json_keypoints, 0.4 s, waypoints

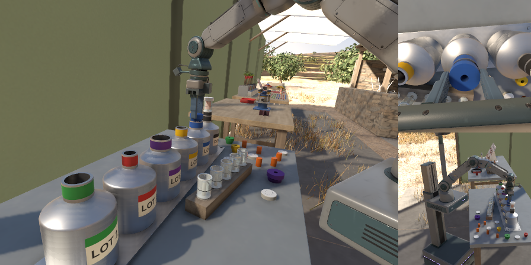R 652 194 191, 0 0 -100, 58 -81 0, 48. Base. Camera 16 622 338, 79 -55 -27, -56 -83 6
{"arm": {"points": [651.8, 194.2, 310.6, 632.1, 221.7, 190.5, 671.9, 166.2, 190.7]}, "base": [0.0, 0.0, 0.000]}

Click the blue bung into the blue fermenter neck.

{"arm": {"points": [651.5, 193.1, 286.1, 635.4, 216.1, 166.0, 668.6, 169.8, 166.2]}}
